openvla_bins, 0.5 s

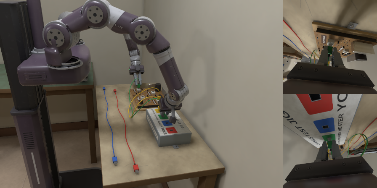R 113 88 1035, -15 44 89, -98 8 -20, 17. L -20 -69 1409, 12 96 -23, 97 -7 22, 17. Base. Camera 605, 4 -91 -42

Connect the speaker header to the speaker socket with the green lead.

127 136 131 128 128 128 0 128 136 131 128 128 128 0 128 128 128
